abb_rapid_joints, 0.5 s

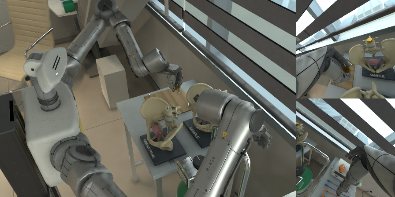R joints 60 92 -18 98 -90 93 -156, 530 -418 464, 0 0 -100, 100 0 0, 104, tips 9 -10 133, 25 112 135, 7 113 135, -11 113 131. L joints 112 57 -102 131 71 -85 134, 593 134 279, 5 -4 -100, -82 -57 -2, 19, tips 16 -33 134, 26 -67 135, 7 -69 135, -11 -47 60. Torso joints 671. Base. Camera 120 -849 1117, 25 73 -64, 93 -37 -7
T_ROB_R: MoveAbsJ [59.8,92.0,-17.6,97.5,-90.1,93.3,-156.5], vmax, fine, tool0;
T_ROB_R: g_MoveTo 103.7;
T_ROB_R: Set_thumb [8.8,-10.0,133.1];
T_ROB_R: Set_index [24.9,112.2,134.9];
T_ROB_R: Set_middle [6.5,112.7,135.3];
T_ROB_R: Set_ring [-11.4,113.1,131.3];
T_ROB_L: MoveAbsJ [111.5,56.7,-102.1,130.9,70.8,-85.0,133.6], vmax, fine, tool0;
T_ROB_L: g_MoveTo 19.0;
T_ROB_L: Set_thumb [15.7,-32.9,133.8];
T_ROB_L: Set_index [25.6,-67.2,134.8];
T_ROB_L: Set_middle [7.0,-69.1,135.2];
T_ROB_L: Set_ring [-10.7,-46.9,60.2];
Set_torso [670.7];
Set_base [0.0,0.0,0.0];

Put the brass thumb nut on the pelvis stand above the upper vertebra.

T_ROB_R: MoveAbsJ [59.9,91.9,-17.7,97.7,-90.2,93.3,-156.2], vmax, fine, tool0;
T_ROB_L: MoveAbsJ [119.5,39.6,-98.8,126.7,98.3,-94.9,162.7], vmax, fine, tool0;
T_ROB_L: g_MoveTo 4.5;
T_ROB_L: Set_thumb [15.7,-47.9,128.7];
T_ROB_L: Set_index [24.5,-61.2,132.9];
T_ROB_L: Set_middle [6.6,-60.3,132.0];
T_ROB_L: Set_ring [-10.7,-46.2,60.6];
Set_torso [671.6];
Set_base [-0.1,-0.1,0.0];
